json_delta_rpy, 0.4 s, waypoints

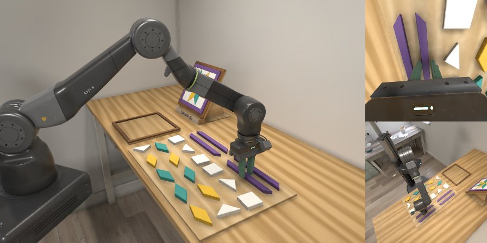R 433 -555 32, 0 0 -100, -80 60 0, 23. Base. Camera -387 -709 584, 83 39 -40, 41 -91 -4

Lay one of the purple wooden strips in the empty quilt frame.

{"arm": {"position": {"x": 0.3, "y": 0.7, "z": 13.3}, "rotation": {"roll": -0.1, "pitch": 0.0, "yaw": 0.0}, "grip": 0.00}, "base": {"forward": -0.1, "left": 0.0, "turn_left": 0.0}}
